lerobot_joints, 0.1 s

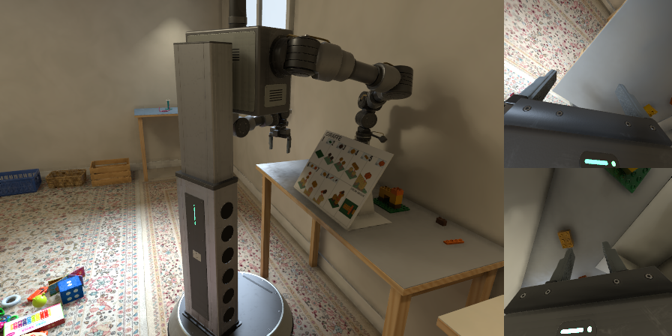R joints 77 35 -103 82 -69 -8 33, 541 -296 115, 0 0 -100, -97 -25 0, 52. L joints 30 -4 -6 73 -1 -103 8, 589 194 89, 0 0 -100, 0 -100 0, 110. Torso joints 820. Base. Camera -809 -823 551, 71 62 -32, 66 -75 1
{"right_j1.pos": 76.9, "right_j2.pos": 34.5, "right_j3.pos": -102.6, "right_j4.pos": 82.3, "right_j5.pos": -68.8, "right_j6.pos": -7.9, "right_j7.pos": 32.7, "right_grip.pos": 48, "left_j1.pos": 29.6, "left_j2.pos": -3.6, "left_j3.pos": -6.1, "left_j4.pos": 73.5, "left_j5.pos": -0.6, "left_j6.pos": -103.3, "left_j7.pos": 7.7, "left_grip.pos": 100, "t1.pos": 820.0, "forward.pos": 0.0, "left.pos": 0.0, "turn_left.pos": 0.0}

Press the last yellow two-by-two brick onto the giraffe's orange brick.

{"right_j1.pos": 77.6, "right_j2.pos": 26.4, "right_j3.pos": -103.4, "right_j4.pos": 75.6, "right_j5.pos": -69.1, "right_j6.pos": -6.0, "right_j7.pos": 25.7, "right_grip.pos": 48, "left_j1.pos": 29.6, "left_j2.pos": -3.6, "left_j3.pos": -6.1, "left_j4.pos": 73.5, "left_j5.pos": -0.6, "left_j6.pos": -103.3, "left_j7.pos": 7.6, "left_grip.pos": 100, "t1.pos": 820.0, "forward.pos": 0.0, "left.pos": 0.0, "turn_left.pos": 0.0}
